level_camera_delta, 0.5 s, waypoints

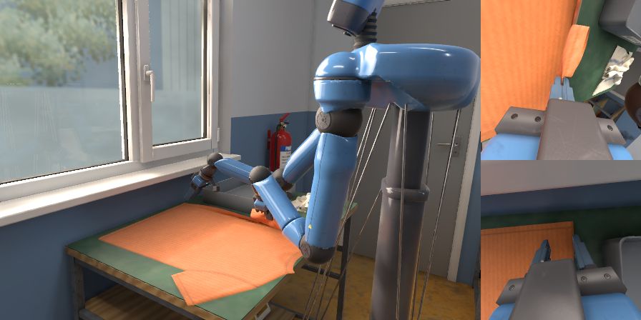R -221 487 1542, -52 82 24, 43 0 90, 46. L 127 469 1251, 23 83 51, 45 -56 70, 4. Base. Camera 546, 0 20 98, 100 -2 0

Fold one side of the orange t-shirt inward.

R498506506 L500500500500500500496 B500500500
